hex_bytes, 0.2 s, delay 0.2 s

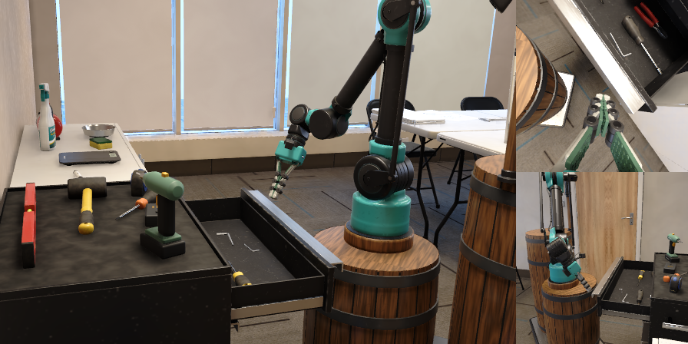R 67 507 1707, -35 86 -38, -87 -14 47, 0. Camera 604, 1 25 97, 100 -3 0

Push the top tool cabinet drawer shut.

9479698EB7FB808800FFF
